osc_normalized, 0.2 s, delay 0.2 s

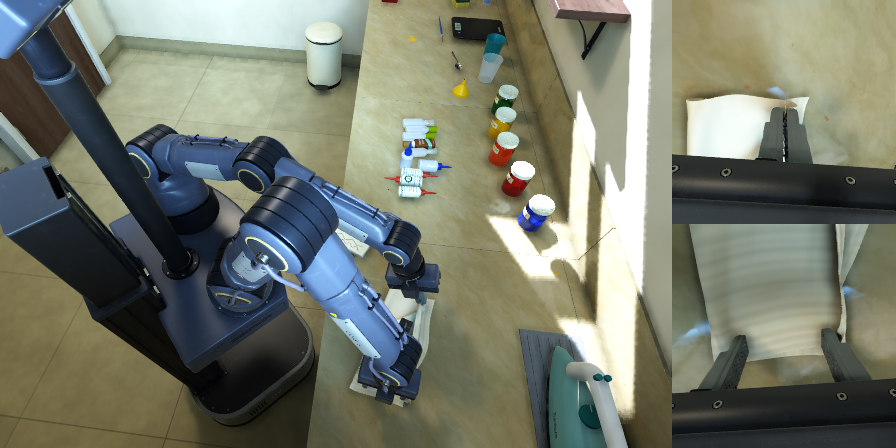R 177 -525 855, 2 -3 -100, 57 -82 4, 70. L 379 -431 865, 21 -31 -93, 53 -76 38, 2. Camera -21 -589 1706, 36 44 -82, 79 -62 2

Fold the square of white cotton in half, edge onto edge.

[0.017, -0.027, -0.001, 0.000, 0.000, 0.000, -0.93, 0.000, 0.000, 0.000, 0.000, 0.000, 0.000, 1.00]
